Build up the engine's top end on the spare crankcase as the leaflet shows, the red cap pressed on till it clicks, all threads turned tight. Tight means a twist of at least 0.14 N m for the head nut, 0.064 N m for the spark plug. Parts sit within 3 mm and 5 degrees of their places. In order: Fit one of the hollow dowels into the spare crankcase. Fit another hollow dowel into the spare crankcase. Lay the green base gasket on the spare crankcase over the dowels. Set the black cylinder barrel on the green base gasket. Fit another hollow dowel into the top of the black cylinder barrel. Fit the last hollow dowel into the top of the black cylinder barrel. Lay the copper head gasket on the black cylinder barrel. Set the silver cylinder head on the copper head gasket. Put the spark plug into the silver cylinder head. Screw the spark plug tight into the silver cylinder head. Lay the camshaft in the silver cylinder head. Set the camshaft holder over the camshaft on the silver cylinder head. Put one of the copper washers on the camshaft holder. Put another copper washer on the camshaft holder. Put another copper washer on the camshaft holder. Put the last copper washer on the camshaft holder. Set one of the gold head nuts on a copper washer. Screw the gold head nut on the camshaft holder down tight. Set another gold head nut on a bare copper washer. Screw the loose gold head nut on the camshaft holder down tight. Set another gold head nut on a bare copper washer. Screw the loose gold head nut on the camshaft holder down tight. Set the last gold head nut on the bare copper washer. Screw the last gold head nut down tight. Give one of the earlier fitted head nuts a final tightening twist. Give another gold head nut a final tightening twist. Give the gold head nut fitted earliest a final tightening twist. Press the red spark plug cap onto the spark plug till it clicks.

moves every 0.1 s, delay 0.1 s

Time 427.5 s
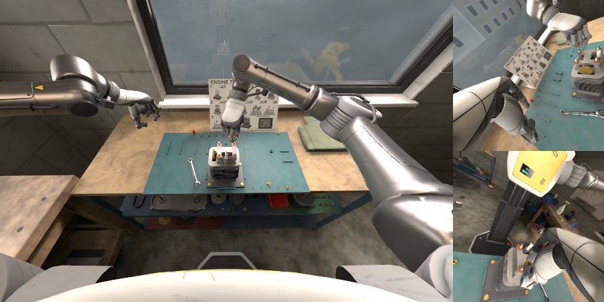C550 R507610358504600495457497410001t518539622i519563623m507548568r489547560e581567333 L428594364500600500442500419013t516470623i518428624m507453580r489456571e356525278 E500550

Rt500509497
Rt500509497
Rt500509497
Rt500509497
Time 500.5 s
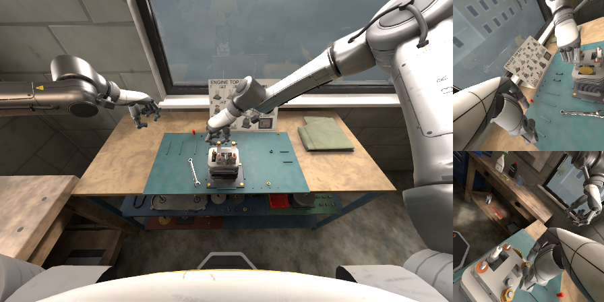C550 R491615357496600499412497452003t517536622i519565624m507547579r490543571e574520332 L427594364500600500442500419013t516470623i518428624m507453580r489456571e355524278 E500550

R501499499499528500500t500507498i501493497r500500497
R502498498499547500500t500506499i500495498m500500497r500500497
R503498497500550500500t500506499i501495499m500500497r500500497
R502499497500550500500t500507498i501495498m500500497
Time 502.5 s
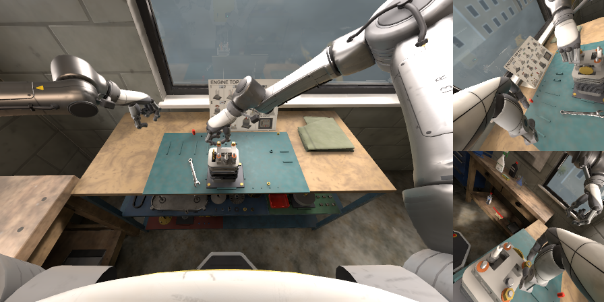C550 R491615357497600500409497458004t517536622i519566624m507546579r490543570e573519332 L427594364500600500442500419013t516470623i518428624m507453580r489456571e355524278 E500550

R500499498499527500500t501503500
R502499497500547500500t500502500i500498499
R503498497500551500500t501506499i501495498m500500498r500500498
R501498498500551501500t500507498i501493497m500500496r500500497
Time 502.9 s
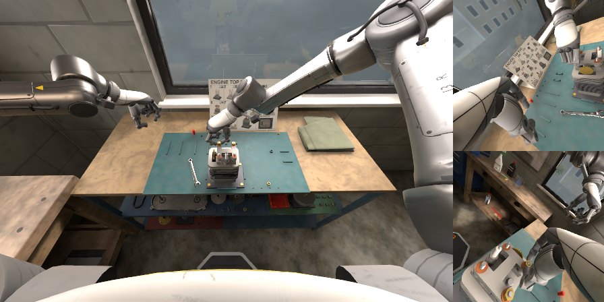C550 R491616357497600500400497495002t517537622i519565623m507547579r490544571e580513329 L428593364500600500442500419013t516470623i518428624m507453580r489456571e355524278 E500550

R500499499501550501500t500506498i501493497
R500499499501551500500t501507497i501492497m500500497r500500497
R500499499501551500500t501507498m500500497r500500497e477489501
R500499498501550500500t501508498i501494498m500500497r500500497
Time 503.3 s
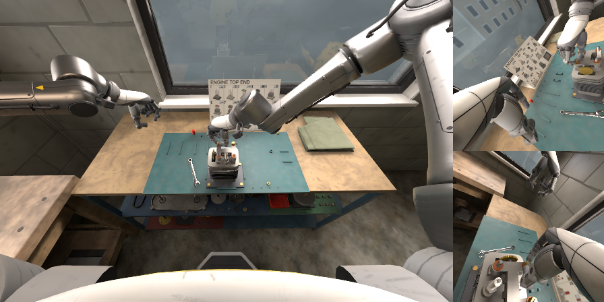C550 R491615357497600501423497564001t518538622i519563623m507547575r490544567e578509328 L427594364500600500442500419013t516470623i518428624m507453580r489456571e355524278 E500550

R501498498501544499500t501506498i501495498
R501499499501510499500t500502499i500499499m500500501r500500501e487497501
R500499499501474499500t500499500i500500499m500500502r500500502
R501499500501456500500i500501500
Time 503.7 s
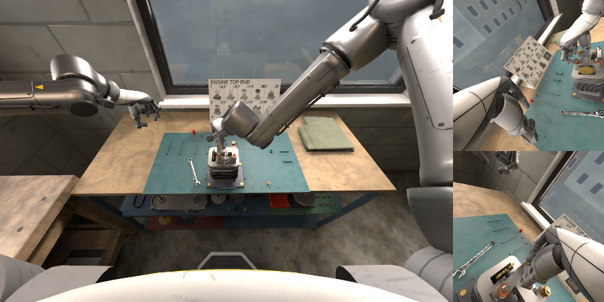C550 R492615357498600503449497586001t517537622i519563623m507547573r490544565e575507328 L428593364500600500442500419013t516470623i518428624m507453580r489456571e356524279 E500550

R502499500500452500500t500499500i500501500
R502499500500451500500i500501500
R500499499500451501500t500497499i500502499
R499499499499451501500i500502499
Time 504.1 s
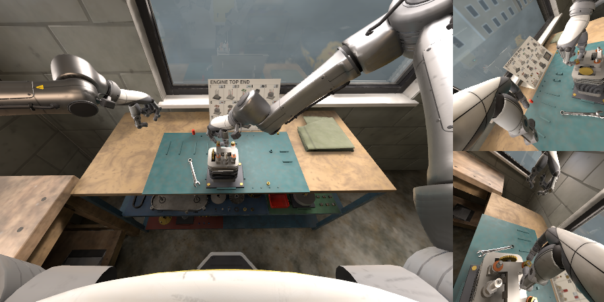C550 R491615357498600502406497533004t517536622i519565623m507547575r490544567e581511328 L427593364500600500442500419013t516470623i518428624m507453580r489456571e355524278 E500550

R500499499499455501500e488518510
R501499499499472500500i499502501m500500503r500500502
R502500499499489500500t500499501m500500504r500500503
Rm500500504r500500504
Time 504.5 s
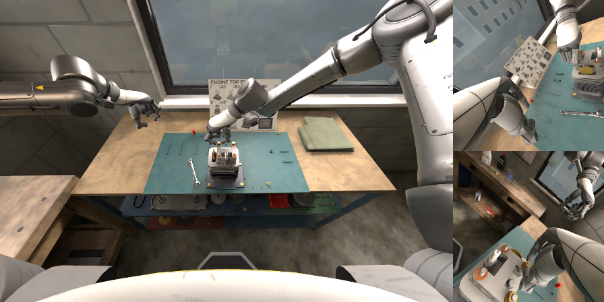C550 R491616357497600500402497483008t517533621i518568623m507547576r490544568e579515330 L427594364500600500442500419013t516470623i518428624m507453580r489456571e355524278 E500550

Ri500501500
Rm500500502
hold
R501499499500493500500t500504500i500496500
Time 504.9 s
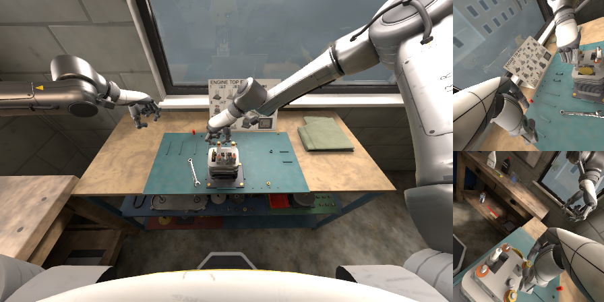C550 R491615357497600499402497482009t517533622i518569623m507547580r490544571e578516330 L427594364500600500442500419013t516470623i518428624m507453580r489456571e355524278 E500550

R501499499500482500500t501505500
R500499499500473500500t501505500i500495500
R500499499500470500500t500501500i500499500
R500499499500488500500t500504499i500496499m500500499r500500499
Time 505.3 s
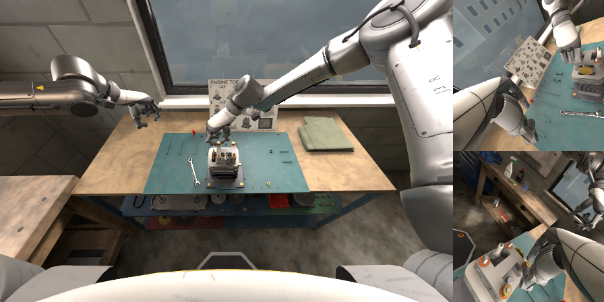C550 R491615357497600499411497455003t517537623i518566624m507547580r490544571e572519332 L427594364500600500442500419013t516470623i518428624m507453580r489456571e355524278 E500550

R500499499500519500500t500507498i501494497m500500497r500500497
R502499497500541500500m500500496
R503498497500549500500t501506498i501497498r500500497
R502498497500551501500t500506498i500497499m500500497r500500497
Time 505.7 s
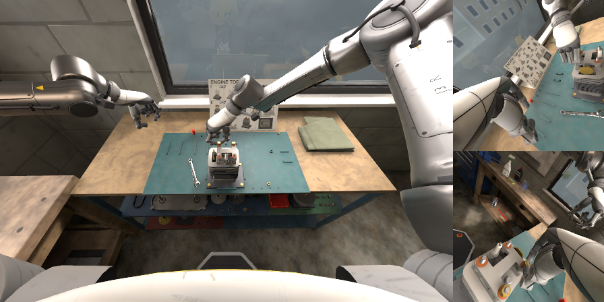C550 R491616357497600499401497485001t518538622i519563623m507547577r490544568e579515329 L428594364500600500442500419013t516470623i518428624m507453580r489456571e355524278 E500550

R500498498501551501500t501506497i501495498m500500497r500500497
R500499498501551500500t501506498m500500497r500500497
R500499498501551500500m500500497r500500497
R500498497501551500500t501508497i501495498m500500497r500501497e472489502
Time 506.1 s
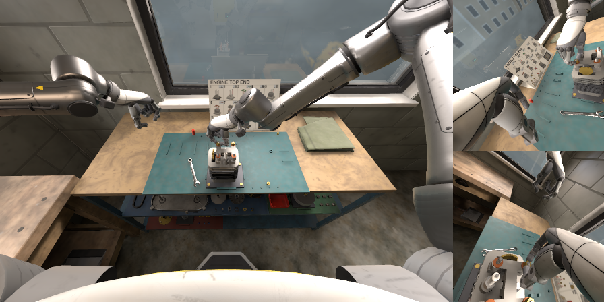C550 R491616358497600501417497556001t518538622i519562623m507547573r490544565e579510328 L427594364500600500442500419013t516470623i518428624m507453580r489456571e355524278 E500550

R500498497501551499500t501509497m500500497r500501497
R500499497501529499500t500504499i500498499m500500499r500500499
R500498498501489499500t500499500i500500499m500500502r500499502e505500499
R500499499501460500500i500500499
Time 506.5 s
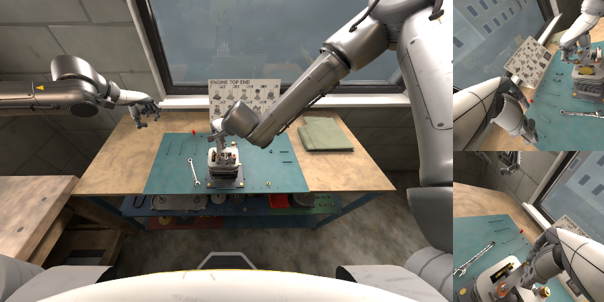C550 R492615357498600502455497589001t518538622i519563623m507547570r490544562e573507328 L427594364500600500442500419013t516470623i518428624m507453580r489456571e356524278 E500550

R502499500501450500500t500499500i500501500
R503499500500449500500t500499500
R502499500500449500500i500501500
R500499500499449501500t500497500i500503500
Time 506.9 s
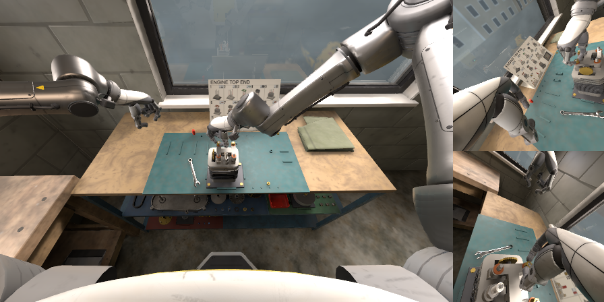C550 R491615357498600502408497538004t517535622i519564623m507547573r490544564e581511328 L427593364500600500442500419013t516470623i518428624m507453580r489456571e355524278 E500550

R500499500499449501500e490520510
R501499500499450501500t501504500i500498501m499500508r500500507
R502500499499450500500t501504499i500498500m500500507
R501499499499471500500t500501500i499501501m500500506
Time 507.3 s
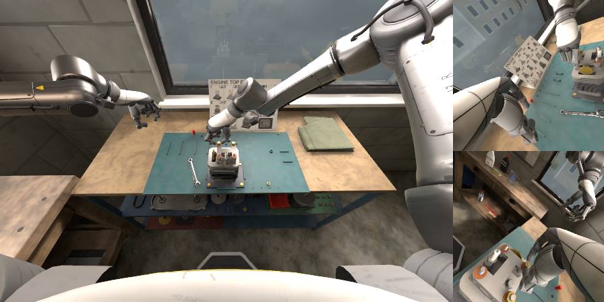C550 R491615357496600499410496457003t517536622i519565624m507546578r490543569e574518332 L427594364500600500442500419013t516470623i518428624m507453580r489456571e355524278 E500550

R500499498499511500500t500501500i500499500
R502499498500539500500t500504499i500496499m500500499r500500499
R503498497500549500500t501508498i501492497m500500496r500500497
R502498497500551500500t501509497i501493497
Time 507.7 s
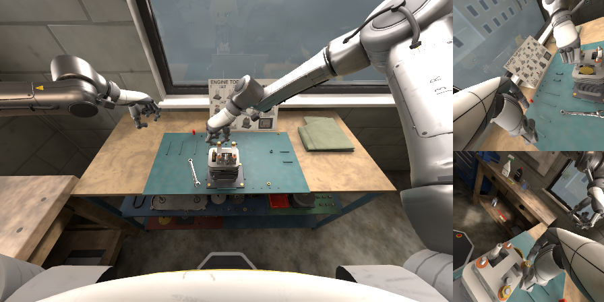C550 R491616357497600499401497485002t517536622i519564623m507547579r490544571e580515329 L428594364500600500442500419013t516470623i518428624m507453580r489456571e355524278 E500550

R501499498500551500500t500507498m500500496r500500497
R500499498501551500500t500507498i501493497m500500497r500500497
R500499498501551500500t500507498m500500497r500500497
R501499498501551500500t501508498i501495498m500500497r500500497
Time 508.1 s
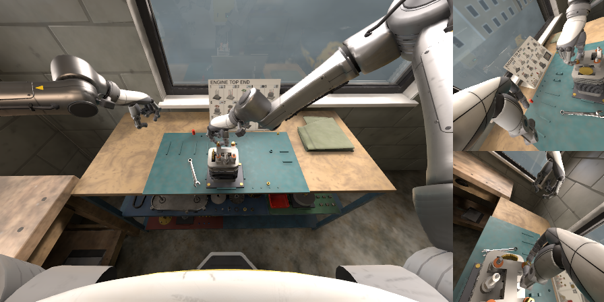C550 R491616357497600501417497556001t518538622i519562623m507547574r490544566e579509328 L427594364500600500442500419013t516470623i518428624m507453580r489456571e355524278 E500550

R501499498501550499500t501508498m500500497r500500497e461490503
R500499498502528499500t500504499i500497499m500500499r500500499
R500499498502489499500t500499500i500499500m500500502r500500502
R500499499501461500500i500500499e527509499
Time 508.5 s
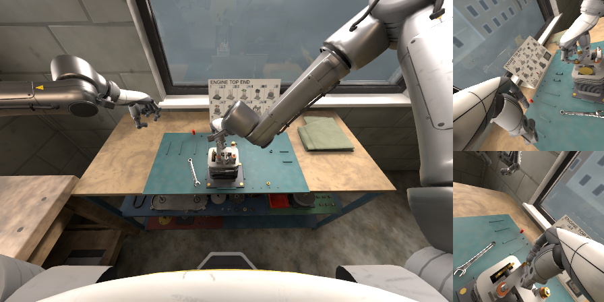C550 R491615357498600503454497589001t517537622i519563623m507547571r490544564e573507328 L427594364500600500442500419013t516470623i518428624m507453580r489456571e356524279 E500550

R503499500500451500500t500499499i500501499
R503500500500449500500
R501500500500449500500t500499500i500501500
R500499500500449501500t500497500i500503500
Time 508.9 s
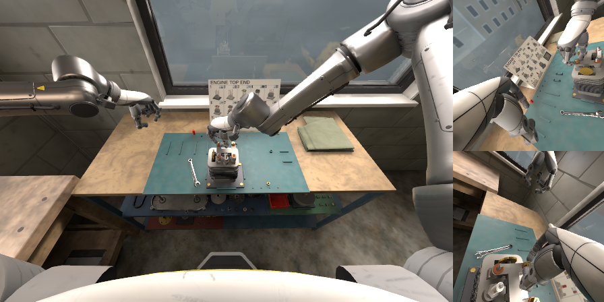C550 R491616357497600502408497538004t517535622i519564623m507547574r490544566e581512328 L427594364500600500442500419013t516470623i518428624m507453580r489456571e355524278 E500550

R500499499499449501500
R501499499499449500500t501503500i500498501m499500506r500500505
R501499499499449500500i500497501
R501499499499471500500i500496501
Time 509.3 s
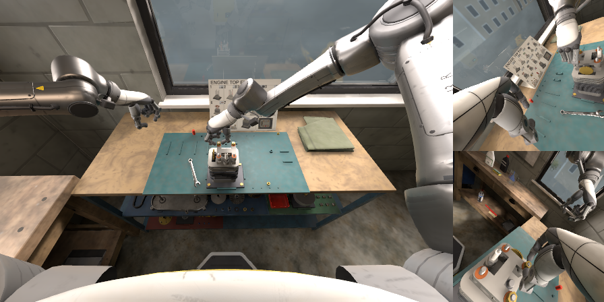C550 R491616357497600500406497465005t517535622i519565623m507546577r490544569e574518332 L427594364500600500442500419013t516470623i518428624m507453580r489456571e355524278 E500550

R501499499499511500500t500501500i500499500
R502499498499540500500t500503499i500496498m500501499r500500499
R503498497500550500500t500506498i501494497m500500497r500500497
R502498497500551500500t500507497i501493496m500500496
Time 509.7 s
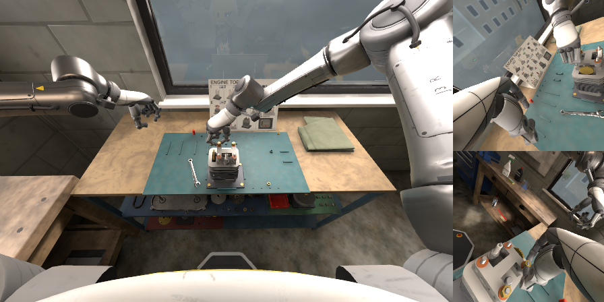C550 R491616357497600499401497485003t517536622i519564624m506547579r490544570e580515329 L428594364500600500442500419013t516470623i518428624m507453580r489456571e355524278 E500550

R501499499501550500500t500507498i501492497r500500497
R500499499501551500500t500507498m500500497r500500497
R501498498501551500500t500507498m500500497r500500497e485489499
R501499498501550500500t500507498i501494497m500500497r500500497e472490502
